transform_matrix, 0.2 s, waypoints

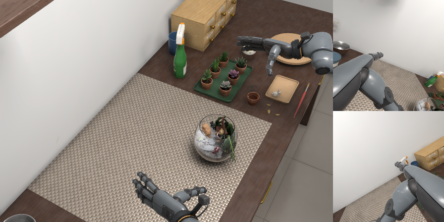R 571 -339 313, 48 77 -42, 85 -53 0, 96, tips 17 -37 106, 34 145 94, 6 153 102, -22 144 97. L 579 172 244, 22 -88 -42, -97 -24 -1, 96, tips 23 34 111, 33 -141 99, 6 -153 101, -22 -142 99. Camera 252 740 1206, 36 -59 -72, -86 -50 -2
right matrix: 0.222 0.848 0.481 0.571 0.357 -0.530 0.769 -0.339 0.907 0.001 -0.420 0.313; gripper: 0.096; thumb: 0.017 -0.037 0.106; index: 0.034 0.145 0.094; middle: 0.006 0.153 0.102; ring: -0.022 0.144 0.097
left matrix: 0.098 -0.970 0.224 0.579 -0.413 -0.244 -0.877 0.172 0.905 -0.006 -0.425 0.244; gripper: 0.096; thumb: 0.023 0.034 0.111; index: 0.033 -0.141 0.099; middle: 0.006 -0.153 0.101; ring: -0.022 -0.142 0.099

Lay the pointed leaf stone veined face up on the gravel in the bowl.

right matrix: 0.222 0.849 0.480 0.570 0.357 -0.529 0.770 -0.336 0.907 0.000 -0.420 0.310; thumb: 0.017 -0.037 0.107; index: 0.033 0.145 0.094; middle: 0.006 0.152 0.102; ring: -0.021 0.143 0.098
left matrix: 0.098 -0.970 0.224 0.579 -0.414 -0.244 -0.877 0.172 0.905 -0.006 -0.425 0.244; thumb: 0.023 0.033 0.111; index: 0.033 -0.142 0.098
